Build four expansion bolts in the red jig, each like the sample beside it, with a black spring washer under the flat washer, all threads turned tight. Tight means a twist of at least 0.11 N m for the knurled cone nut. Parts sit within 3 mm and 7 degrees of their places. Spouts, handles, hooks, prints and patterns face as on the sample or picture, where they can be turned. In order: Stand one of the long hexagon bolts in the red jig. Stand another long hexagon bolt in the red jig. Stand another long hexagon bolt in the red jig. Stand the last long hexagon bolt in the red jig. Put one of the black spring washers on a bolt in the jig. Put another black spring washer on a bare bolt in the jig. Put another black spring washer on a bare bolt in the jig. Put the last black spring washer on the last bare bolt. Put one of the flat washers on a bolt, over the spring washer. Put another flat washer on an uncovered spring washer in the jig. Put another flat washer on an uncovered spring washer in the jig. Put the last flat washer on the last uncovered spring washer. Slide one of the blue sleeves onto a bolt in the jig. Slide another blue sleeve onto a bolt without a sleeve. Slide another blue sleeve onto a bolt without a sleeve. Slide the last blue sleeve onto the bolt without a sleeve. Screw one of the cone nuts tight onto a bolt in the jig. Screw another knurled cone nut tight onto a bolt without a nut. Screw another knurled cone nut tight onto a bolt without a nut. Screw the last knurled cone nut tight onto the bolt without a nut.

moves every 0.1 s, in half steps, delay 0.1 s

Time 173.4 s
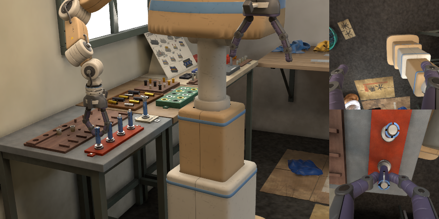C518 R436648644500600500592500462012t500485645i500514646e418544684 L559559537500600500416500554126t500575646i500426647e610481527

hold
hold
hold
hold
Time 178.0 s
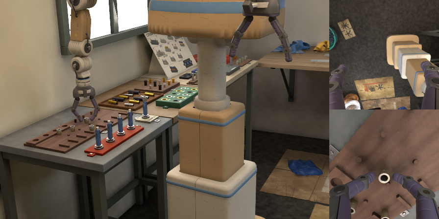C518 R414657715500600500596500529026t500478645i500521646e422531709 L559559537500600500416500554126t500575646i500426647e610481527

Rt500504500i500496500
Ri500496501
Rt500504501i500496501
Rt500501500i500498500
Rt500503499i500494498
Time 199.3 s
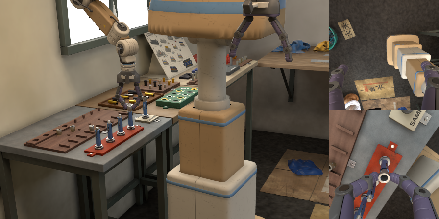C518 R462638693498600500599502485015t500484646i500516646e423529712 L559559537500600500416500554126t500575646i500426647e610481527

R501496502498604501500
R501496502498604501500
R503498501498602501500
R503498501498604501500
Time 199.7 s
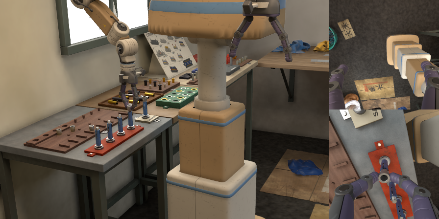C518 R462638693498600500559501419015t500484646i500516646e424529713 L559559537500600500416500554126t500575646i500426647e610481527

R503498501498602501500
R503498501497602499500
R503496501497604499500e495498496
R501496502498604501500
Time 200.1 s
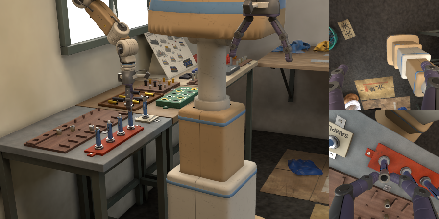C518 R462638693499600500485500401015t500484646i500516646e424529714 L559559537500600500416500554126t500575646i500426647e610481527

R501498502500604500500
R504498503500606500500
R503498501498602501500
R503498501496606502500
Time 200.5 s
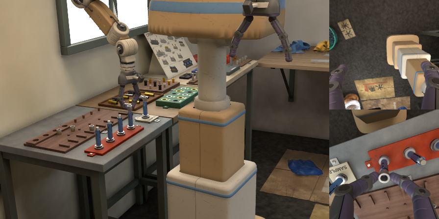C518 R462638694499600501420499440015t500484646i500516647e424529714 L559559537500600500416500554126t500575646i500426647e610481527

R503496501498604501500
R502496499498604501500
R500498500498604501500
R501498502498604501500
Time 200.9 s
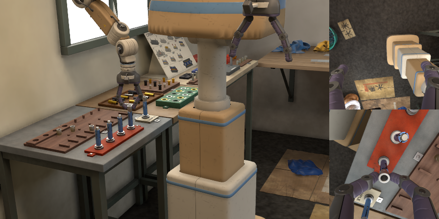C518 R462638693499600500401498515015t500484646i500516647e425529715 L559559537500600500416500554126t500575646i500426647e610481527

R503498501498582501500
R503498501498538501500
hold
hold
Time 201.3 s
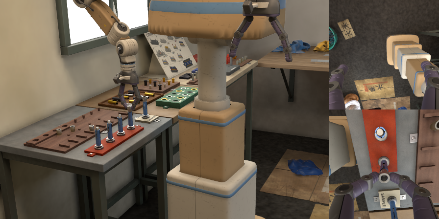C518 R462638693499600500419499558015t500484646i500516647e425529715 L559559537500600500416500554126t500575646i500426647e610481527

Rt500505498i500494498
Rt500502499i500498499
Rt500499500i500501500
Rt500497500i500503500
Rt500496500i500504500
hold
Rt500498500
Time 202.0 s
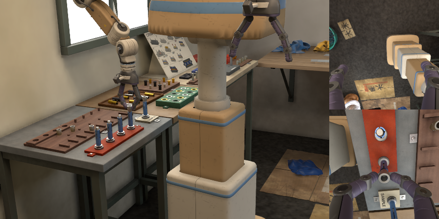C518 R462638693498600500418499558021t500481646i500519647e425529715 L559559537500600500416500554126t500575646i500426647e610481527

Rt500499500
R503496501500494500500
R503496501502458499500
R501498502502418499500
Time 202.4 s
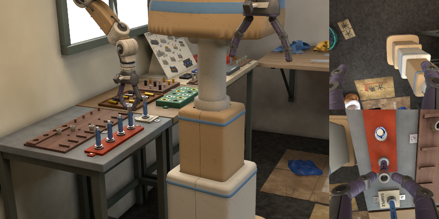C518 R462638693498600500417499556025t500479646i500521647e425529715 L559559537500600500416500554126t500575646i500426647e610481527

R501498502502400499500
R503498501502396499500
R503498501500396500500
R503498501500396500500
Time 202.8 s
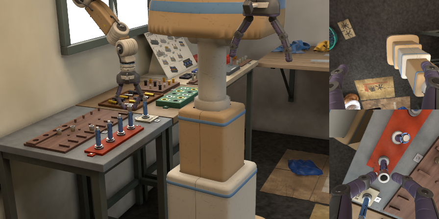C518 R462638693499600501400499491025t500479646i500521647e425528715 L559559537500600500416500554126t500575646i500426647e610481527

R503498501502394499500
R503498501503394501500e494504489
R501498502500396500500
R501498502502396499500
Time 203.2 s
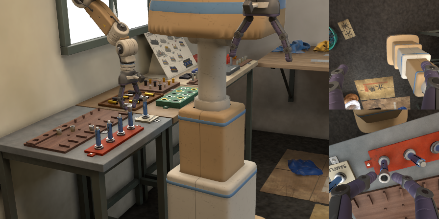C518 R462638693498600501436500423025t500479646i500521647e424529714 L559559537500600500416500554126t500575646i500426647e610481527

R504498503503398501500
R503498501502396499500
R503498501502396499500
R501496502502396499500
